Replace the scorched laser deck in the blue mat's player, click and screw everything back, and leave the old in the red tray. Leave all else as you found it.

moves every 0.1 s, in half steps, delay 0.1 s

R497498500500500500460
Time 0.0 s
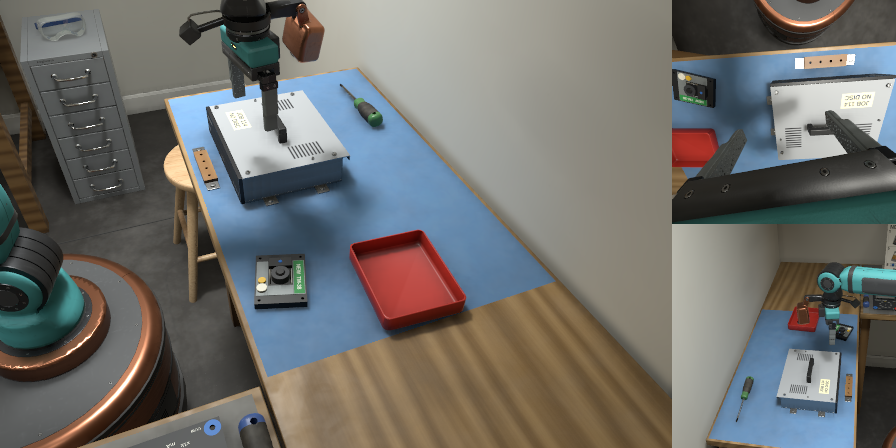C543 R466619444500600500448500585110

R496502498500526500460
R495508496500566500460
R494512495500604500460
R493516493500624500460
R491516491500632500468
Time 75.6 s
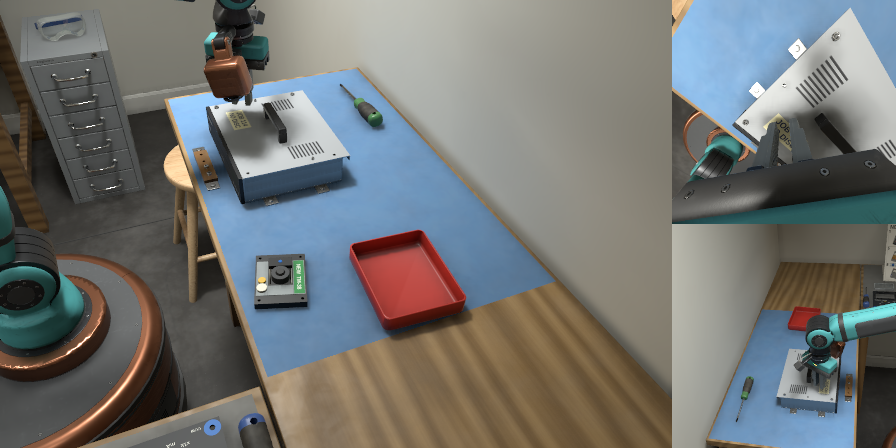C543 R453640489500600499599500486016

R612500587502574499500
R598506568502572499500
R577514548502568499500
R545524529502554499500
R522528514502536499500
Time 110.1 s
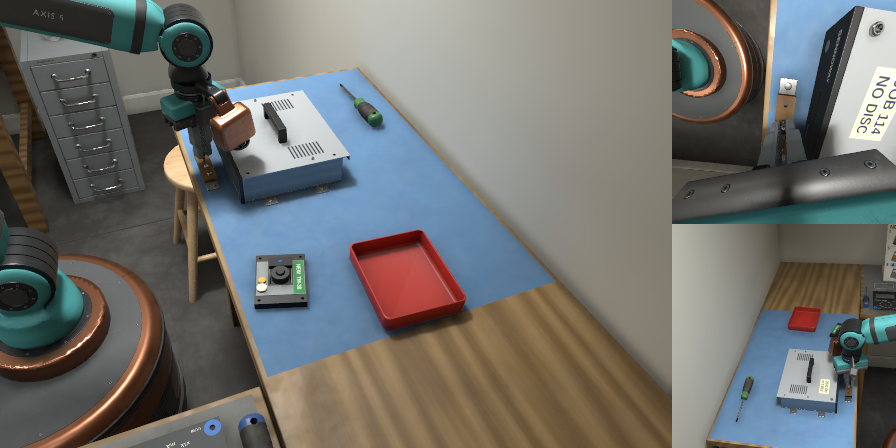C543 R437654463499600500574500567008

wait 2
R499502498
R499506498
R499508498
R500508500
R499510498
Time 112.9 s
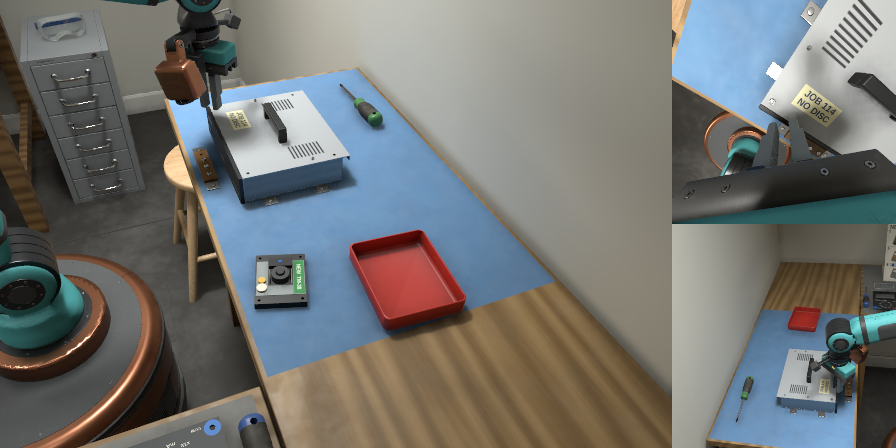C543 R439641487500600499591499459016

R500528520502548499500
R499520506500524500500
hold
R499502498501502502500
hold
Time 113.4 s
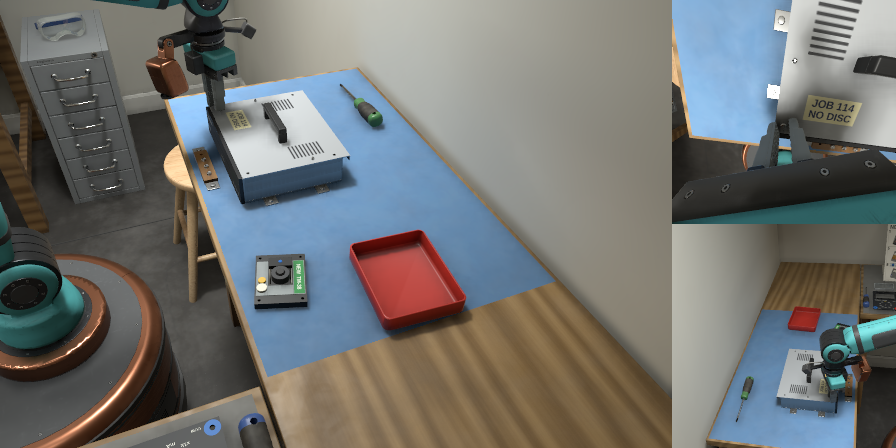C543 R439646493500600499569499428016

hold
R497498500500492500484
R498498501500454500500
R500498500500408500500
R500498500500374500500
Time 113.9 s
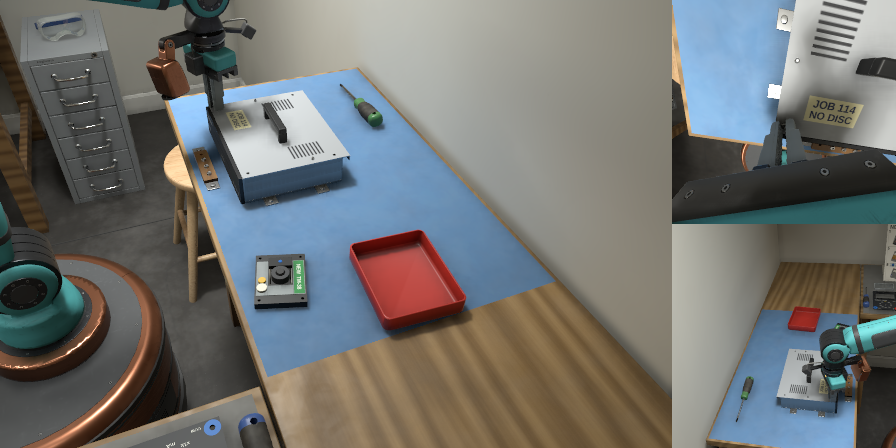C543 R439646493500600500574500433007

R499498498502360499500
R499498498502356499500
R499498498502356499500
R499498498500358497500
R499498498500358497500
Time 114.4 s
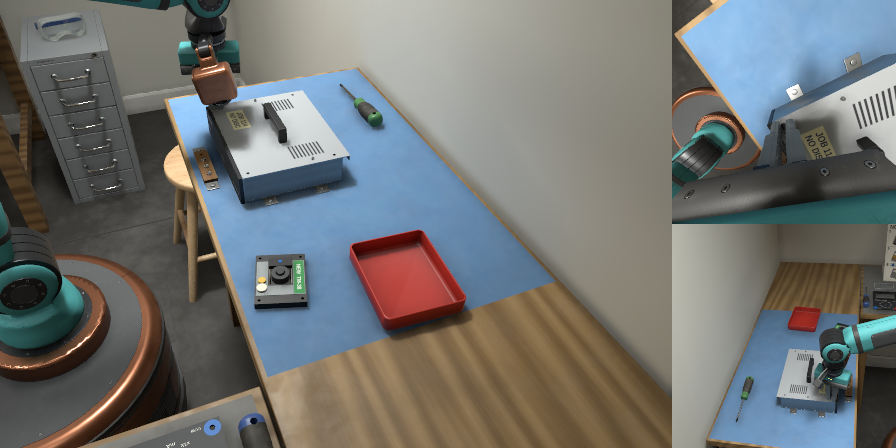C543 R439646493499600500597501523007

R499498498500356497500
R499498498500356500500
R499498498500356500500
R499498498500358500500
R499498498500358500500
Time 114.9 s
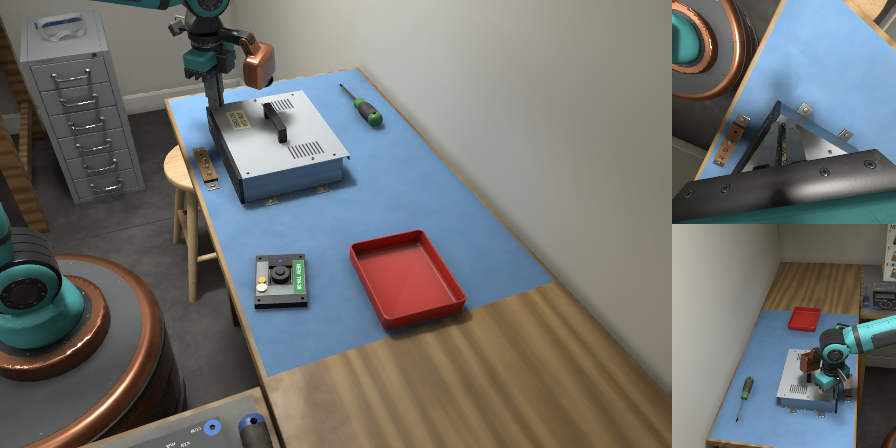C543 R439646493500600500538500592007

R499498498500358500500
R499498498500356500500
R499498498500356500500
R499498498500358500500
R499498498500358500500
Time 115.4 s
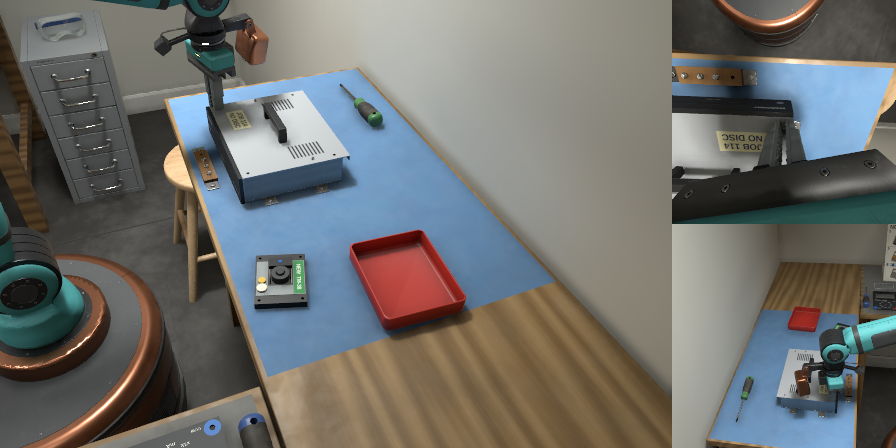C543 R439646493500600500439500579007

R499498498500358500500
R499498498500356500500
R499498498500356500500
R499498498500356500500
R499498498500358500500
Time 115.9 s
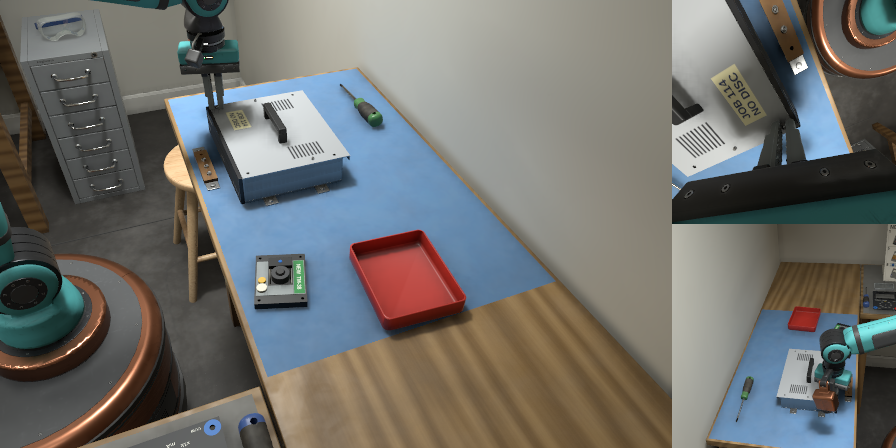C543 R439646493500600500403500476007

R499498498498358501500
R499498498498358501500
R500498497498356501500
R500498497500356500500
R499498498500364500500
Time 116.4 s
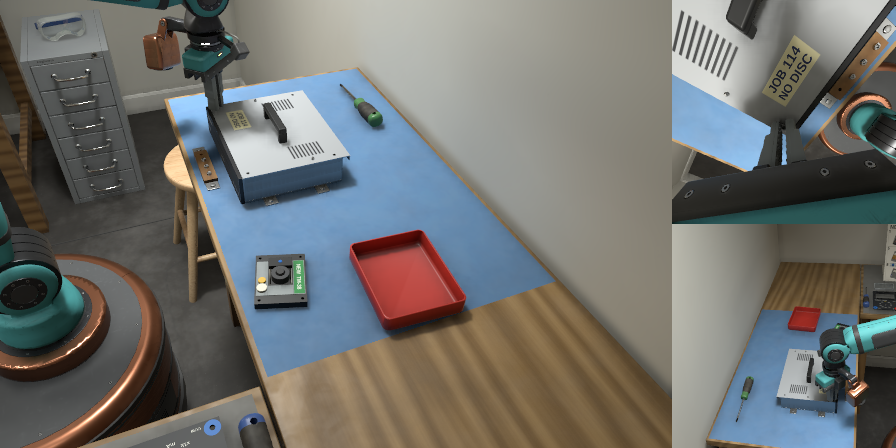C543 R439646493500600500472500404007

R499498498499404498500
hold
R499498498499484498500
hold
hold
